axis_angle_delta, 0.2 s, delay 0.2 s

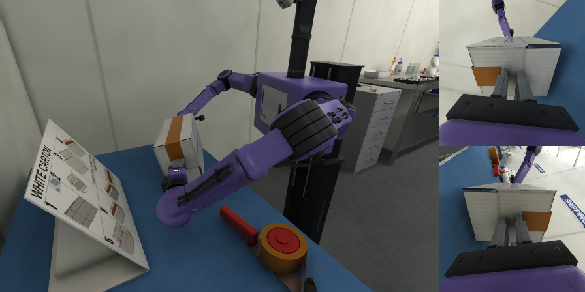R 449 -195 108, 14 99 0, 4 0 100, 20. L 494 119 108, -13 -99 0, -4 1 -100, 20. Base. Camera 530 757 473, -23 -88 -42, -97 24 1

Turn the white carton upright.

right position: -0.1 0.3 1.8; rotation: 0.13 0.99 0.00 50.6; gripper: 2.0
left position: -0.1 -0.3 1.8; rotation: 0.14 0.99 0.01 50.5
base: 0.0 0.0 0.0
